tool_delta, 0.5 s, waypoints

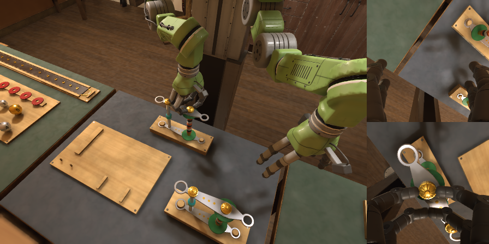R 19 510 486, 0 100 0, -84 0 -55, 21, tips 18 -19 130, 18 18 130, -18 6 130, -18 -6 130. L 279 459 247, 0 100 0, -99 0 -16, 126, tips 18 74 147, 18 -74 147, -18 -74 147, -18 74 147. Base. Camera 1540, 1 77 64, 100 -1 0

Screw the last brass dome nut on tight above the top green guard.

R504489500500500571484t500508497i500488495m500492496r500509496 L500500500
